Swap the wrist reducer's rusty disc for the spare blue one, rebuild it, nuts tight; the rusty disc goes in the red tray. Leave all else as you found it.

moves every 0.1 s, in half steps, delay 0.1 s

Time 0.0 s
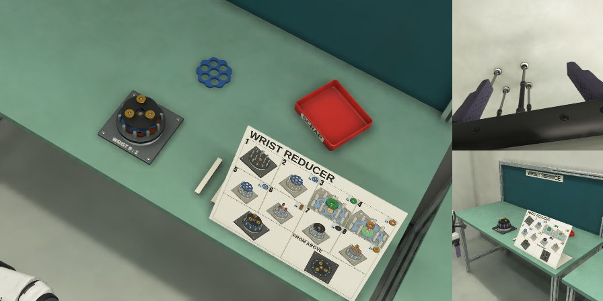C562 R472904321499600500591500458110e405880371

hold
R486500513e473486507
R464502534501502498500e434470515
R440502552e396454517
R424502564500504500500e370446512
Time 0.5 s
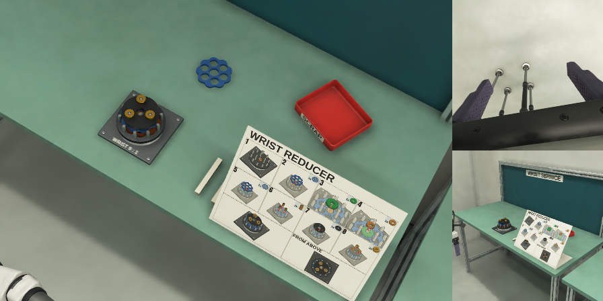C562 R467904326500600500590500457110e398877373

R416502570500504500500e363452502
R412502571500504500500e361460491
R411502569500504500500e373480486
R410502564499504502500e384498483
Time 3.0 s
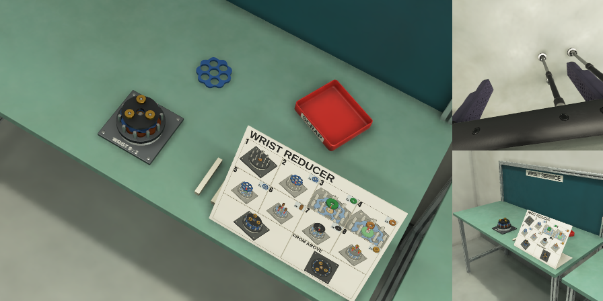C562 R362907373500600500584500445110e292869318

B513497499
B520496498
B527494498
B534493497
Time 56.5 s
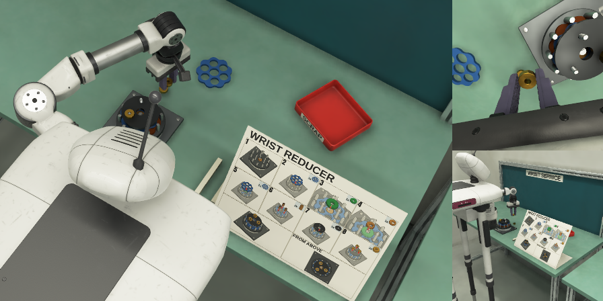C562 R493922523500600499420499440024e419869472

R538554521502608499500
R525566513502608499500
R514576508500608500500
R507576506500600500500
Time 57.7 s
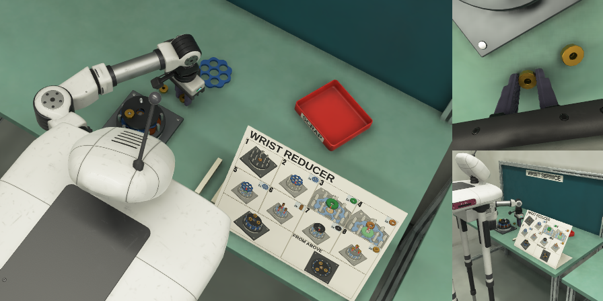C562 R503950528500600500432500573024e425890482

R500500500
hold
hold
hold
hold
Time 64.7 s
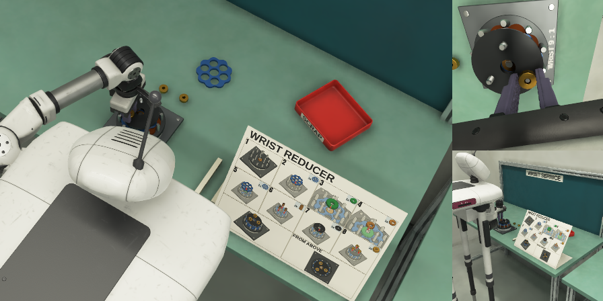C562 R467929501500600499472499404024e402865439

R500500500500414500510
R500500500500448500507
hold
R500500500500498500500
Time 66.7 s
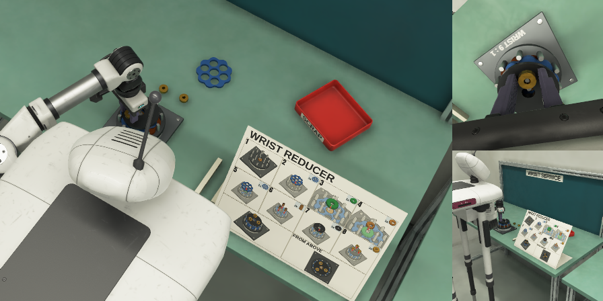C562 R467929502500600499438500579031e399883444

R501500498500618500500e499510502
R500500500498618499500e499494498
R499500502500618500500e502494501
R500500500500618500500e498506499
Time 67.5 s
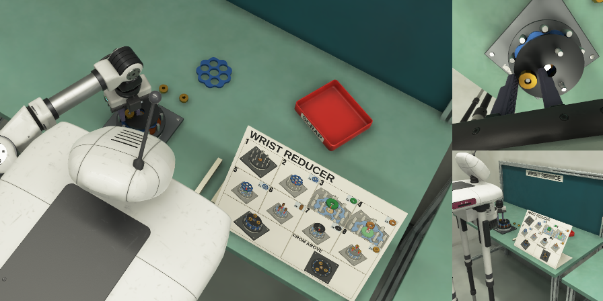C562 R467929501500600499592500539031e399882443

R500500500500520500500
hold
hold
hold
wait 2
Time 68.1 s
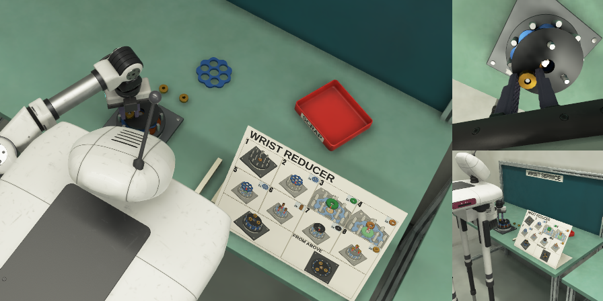C562 R467929501500600499597500523024e399884444

R500500500500460500500
R500500500500420500500
R500500500500398500500
R500500500500388500500
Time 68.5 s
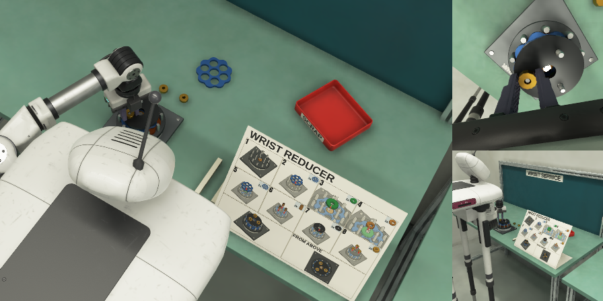C562 R467929501500600499581500559024e399882443

R500500500500382500500
R500500500500382500500
R500500500500382500500
R500500500500382500500
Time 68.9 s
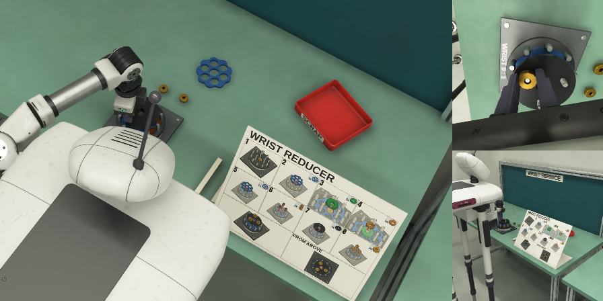C562 R467929501500600500507500600024e399874441

R500500500500382500500
R500500500500382500500
R500500500500382500500e505482497
R500500500500382500500e504490499
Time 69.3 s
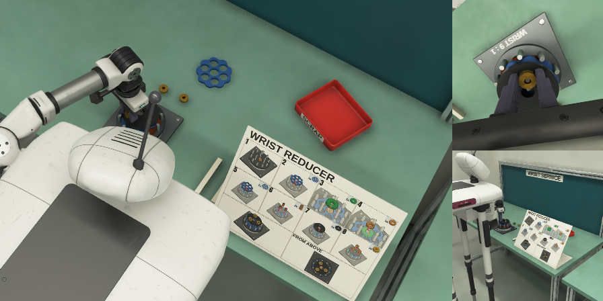C562 R467929501500600499427500568024e401866439

R500500500500380500500e499506502
R500500500500380500500
R500500500500382500500e499500502
R500500500500382500500e499500502
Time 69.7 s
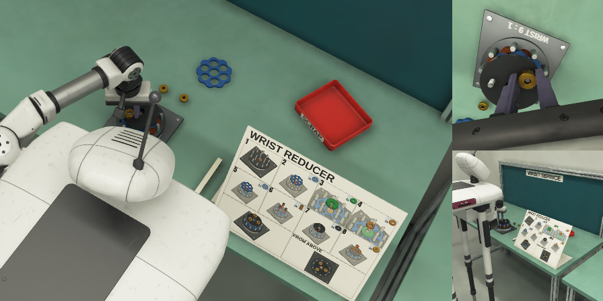C562 R467929501500600499401500485024e402864439

R500500500500382500500e498508501
R500500500500382500500e500502500
R500500500500382500500e502498501
R500500500500382500500e500498500
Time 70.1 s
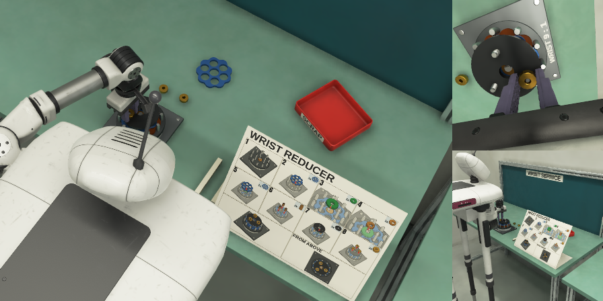C562 R467929501500600499449499414024e401865439

R500500500500392500500
R500500500500408500510
R500500500500444500507
R500500500500480500500
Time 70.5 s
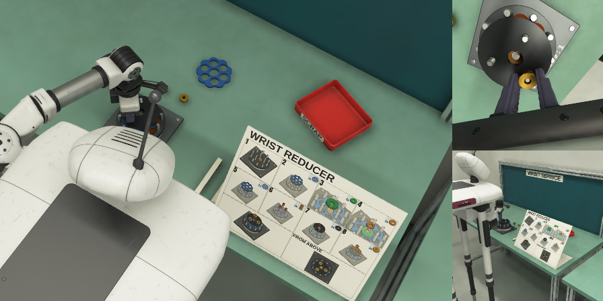C562 R467929501500600499520499402024e403861439

hold
hold
hold
hold
hold
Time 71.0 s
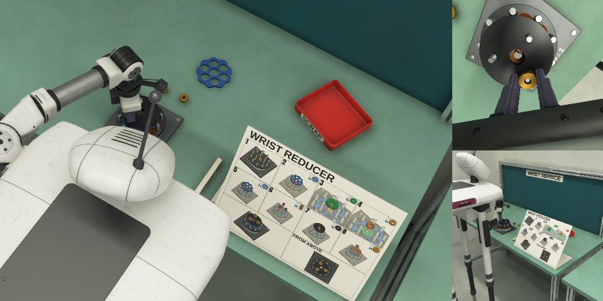C562 R467929501500600499523499403030e403860438

R500500500500506500500
R500500500500538500500e495522505
R500500500500576500500
R499500502500602500500
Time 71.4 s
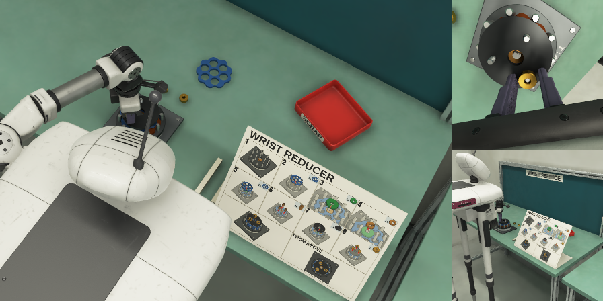C562 R467929501500600499512499401031e402862439

R500500500500614500500
R500500500500618500500
R500500500500618500500
R500500500500618500500e491544510
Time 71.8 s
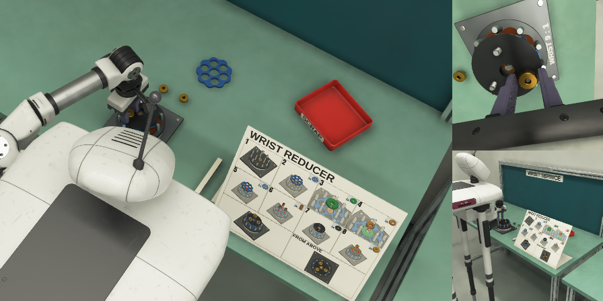C562 R467929501500600499435499424031e400871441

R500500500500618500500
R500502500500618500500
R500500500500618500500
R500500500500618500500
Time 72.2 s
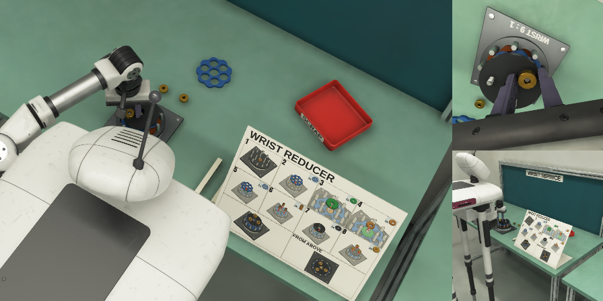C562 R467929501500600499400500502031e399880443

R500500500500618500500e500500500
R500500500500618500500
R500500500500618500500e499508502
R500502500500618500500e501494498
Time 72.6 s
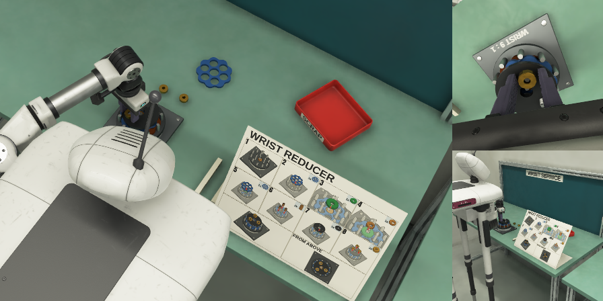C562 R467929501500600499439500579031e399882444

R500500500500618500500
R498498499500618500500e501514504
R500500500500618500500e501494498
R500500500500618500500
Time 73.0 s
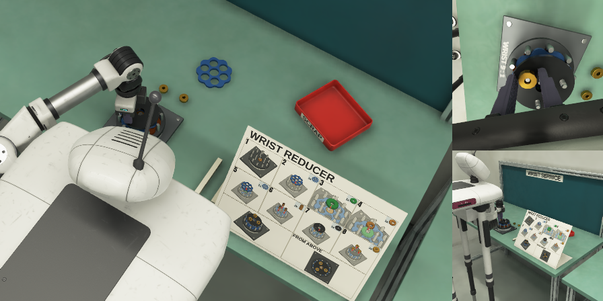C562 R467929501500600499522501597031e399884444

R500500500500616500500e501502502
R500500500500608500500e502486499
R500500500500594500469
R500500500500556500500
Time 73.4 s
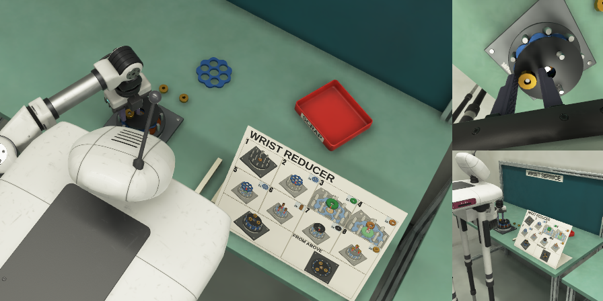C562 R467929502500600499588500547031e399882443

hold
R500500500499502502500
hold
hold
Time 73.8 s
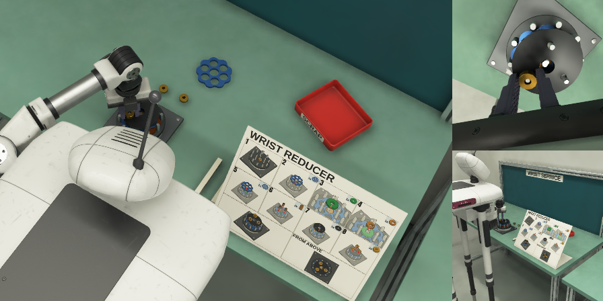C562 R467929502500600499597500524025e399883444

R501500498500500500500
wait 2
R501500498500460500500
R501500498500420500500
R501500498500396500500
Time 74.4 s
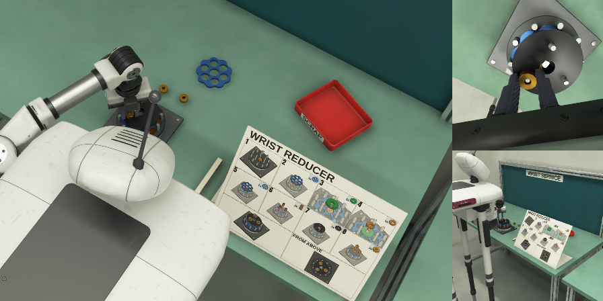C562 R467929502500600500594500534024e399882444

R501500498500386500500e505458489
R500500500500382500500
R502500501500382500500
R502500501500382500500
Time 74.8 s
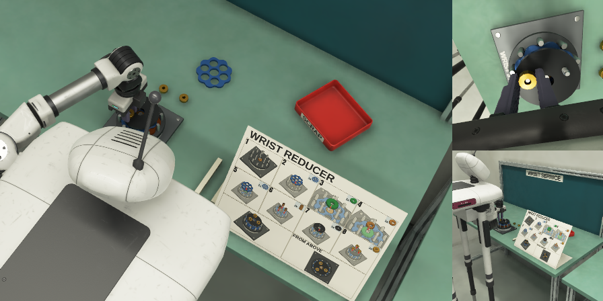C562 R467929502500600499539501592024e400874441

R502500501500382500500
R502500501500382500500
R502500501500382500500e505482497
R502500501500382500500e502490499
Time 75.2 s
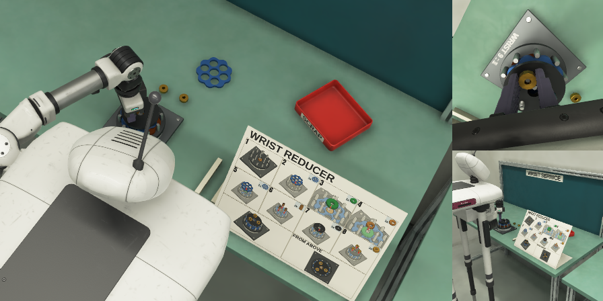C562 R467929501500600499453501588024e401865439

R501500502500382500500e499506504
R501500502500380500500e499500502
R501500502500380500500e500500500
R501500502500382500500e502498501
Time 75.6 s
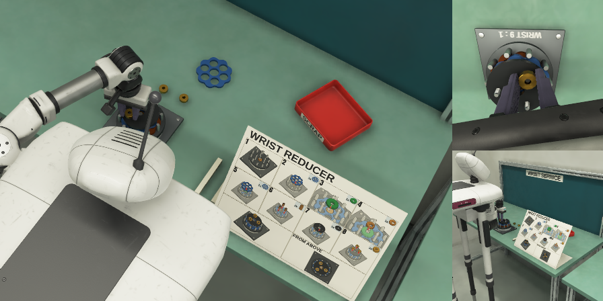C562 R467929501500600499402500519024e402865439

R501500502500382500500e499504502
R499500502500382500500e501500502
R499500502500382500500e499504502
R499500502499382502500e499502502
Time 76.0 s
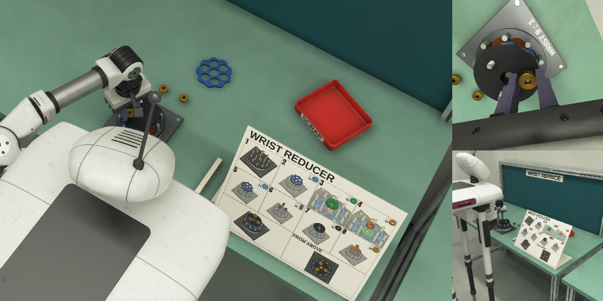C562 R467929501501600499423500436024e402865439

R499500502499384502500
R499500502500390500500e502496501
R498500501499406502510e496506501
R498500501499444502507
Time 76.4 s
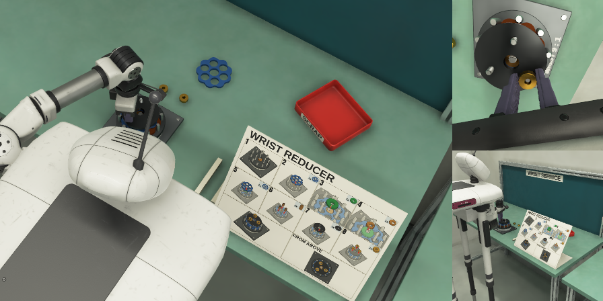C562 R468929501501600499499499400024e402864439

hold
hold
R500500500500500500500
hold
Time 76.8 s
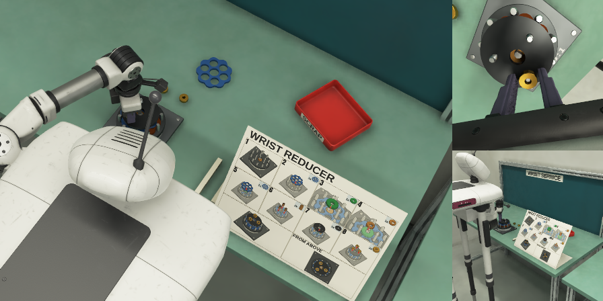C562 R467929502500600499523499403031e402864439

R500500500500506500500
R498500499500540500500
R500500500500578500500
R500500500500602500500
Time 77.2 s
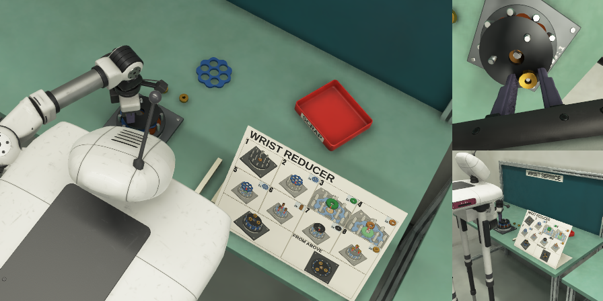C562 R467929502500600499512499401031e401865439

R500500500500612500500
R500500500500616500500e492546512
R500500500500618500500
R500500500500618500500
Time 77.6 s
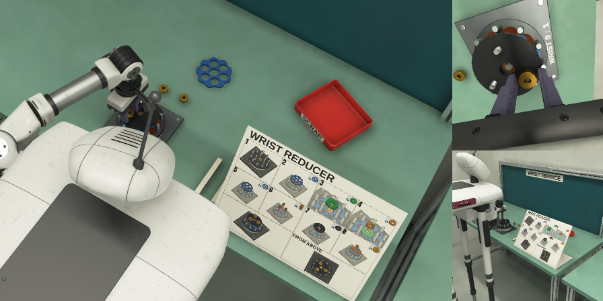C562 R467928501500600499436499423031e400874441

R500502500500618500500
R500500500500618500500
R500500500500618500500
R500500500500618500500e498504499
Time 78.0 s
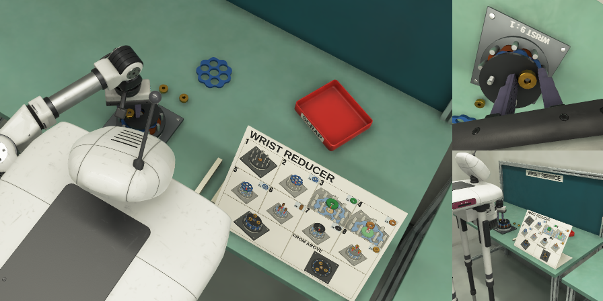C562 R467928502500600499400500502031e399881443

R500500500500618500500
R500500500500618500500e500500500
R500502500500618500500e499492496
R500500500500618500500
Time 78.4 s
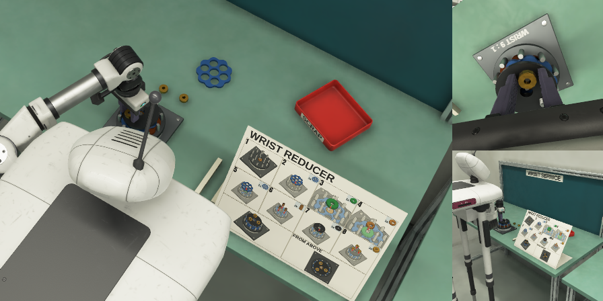C562 R467929502500600499438501579031e399883444

R501500498500618500500e502496501
R500500500500618500500e499490496
R500500500500618500500
R500500500498620499500e498502499
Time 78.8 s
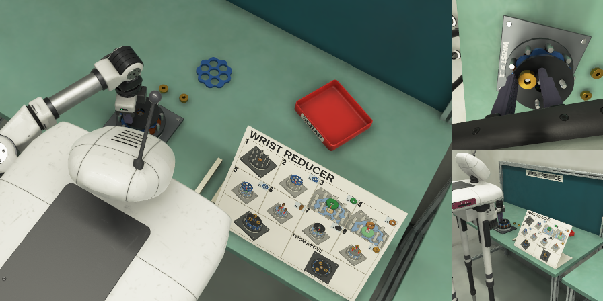C562 R467929501500600500522500598031e399882443

R500500500500618500500e501494498
R500500500500608500500
R500500500500592500469e498504499
R499500502500556500500
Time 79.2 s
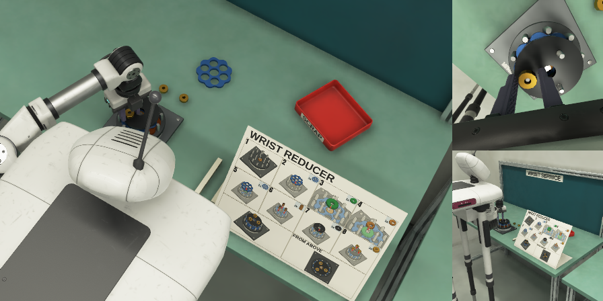C562 R467929501500600499588500547031e399883444

hold
hold
R500500500500500500500
hold
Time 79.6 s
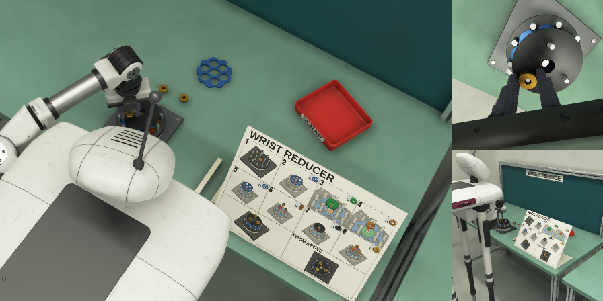C562 R467929502500600499597500524025e399883444

hold
hold
R500500500500460500500
R500500500500420500500
R500500500500398500500e505460491
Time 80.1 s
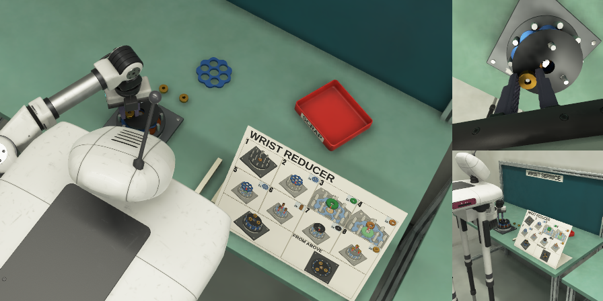C562 R467929502500600499594500535024e399882444

R500498500500388500500
R500498500500382500500
R500498500500382500500
R502498501500382500500
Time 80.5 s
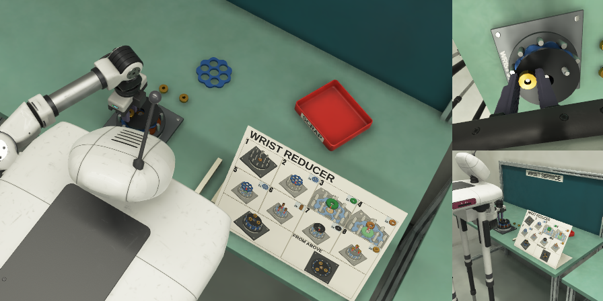C562 R467929501500600499539501592024e400874441

R502498501500382500500
R502498501500382500500
R502498501500382500500e504486499
R502496501500382500500e502496501
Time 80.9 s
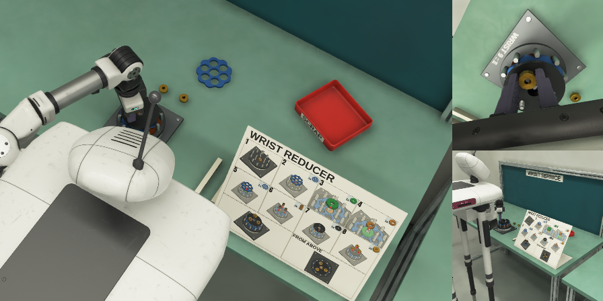C562 R467928501500600499453501588024e402865439

R501496502500382500500e499506504
R501496502500380500500e501500502
R501496502500380500500e499502502
R501496502500382500500e502492499
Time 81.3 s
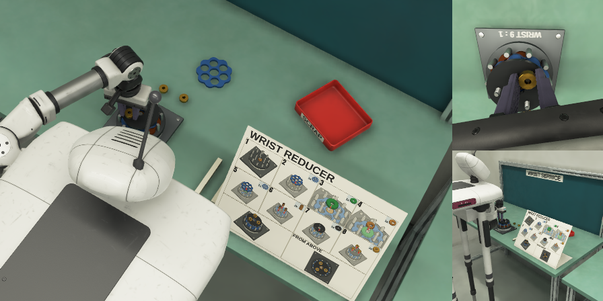C562 R467928501500600499402500519024e402865439

R499496502500382500500e499502502
R499496502500382500500e502496501
R499494502500382500500e499504502
R499494502500382500500e502496501
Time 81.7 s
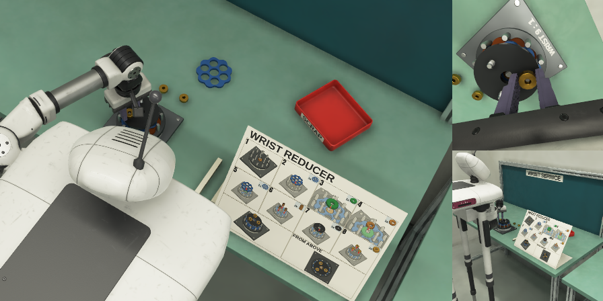C562 R467928501500600499423500436024e402864439

R499494502500384500500e499504502
R499494502499392502500e499500502
R500494500499406502500
R500500500500444500500
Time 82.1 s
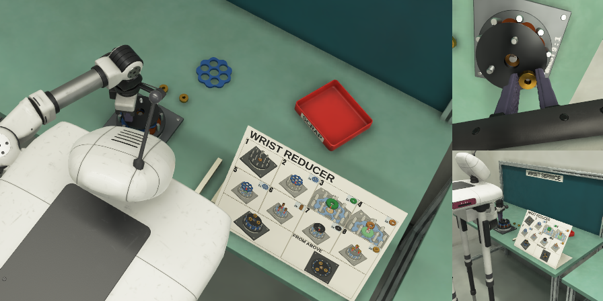C562 R467928502500600499498499400024e402865439

R500500500500480500500
hold
hold
R504474501500522500500
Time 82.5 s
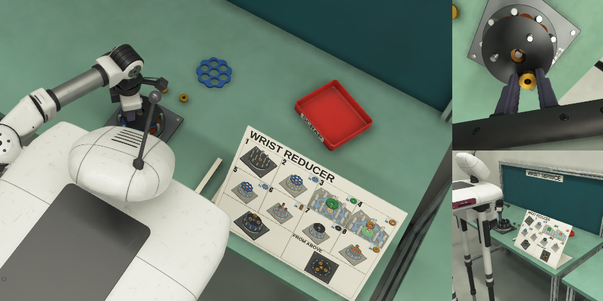C562 R467927502500600499524499403024e402862439

R517452505500548500500
R553462517500578500500
R588484528500598500500e530524593
R606498535500608500500
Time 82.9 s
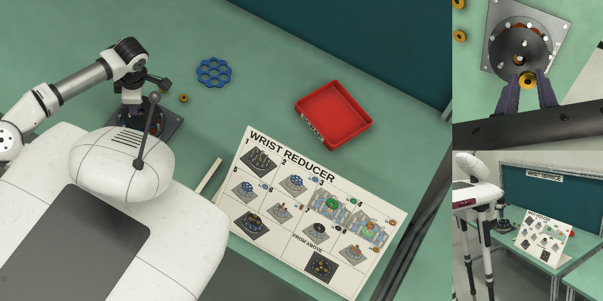C562 R473921503500600499490499401024e404862444

R610504537501608498500
R608508536501610498500
R603516533501610498500
R588534528501610498500
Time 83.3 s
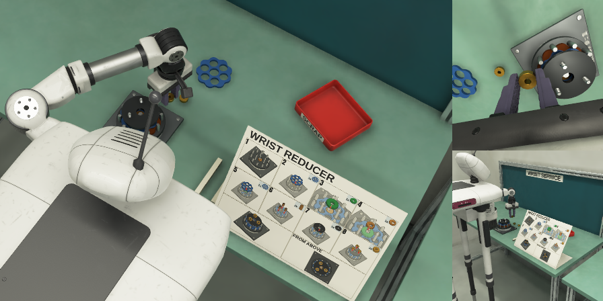C562 R496921511500600499420499440024e416868468

R570550523502612499500
R549568518502612499500
R532584511501608498500
R517590507501596498500e511570520
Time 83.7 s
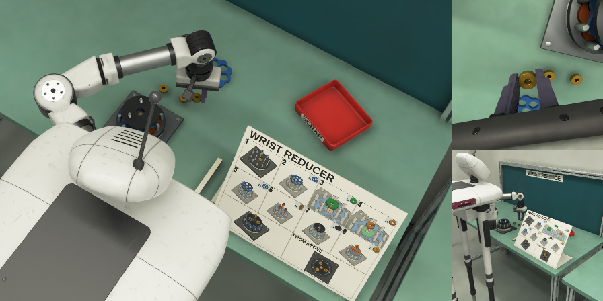C562 R512932516500600499402500519024e428878482

R505582504501580498500
R500560500502552501500
R498538499502524501500
R500518500
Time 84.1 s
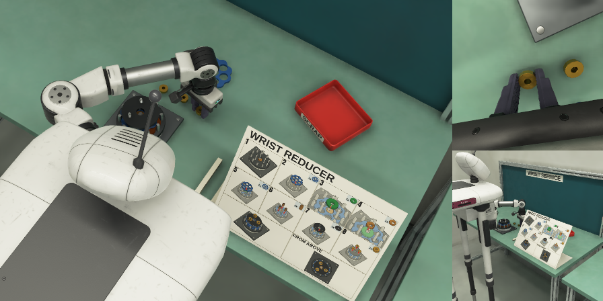C562 R514949516500600499429501570024e429890485

hold
hold
R500502500498500499510
R500500500
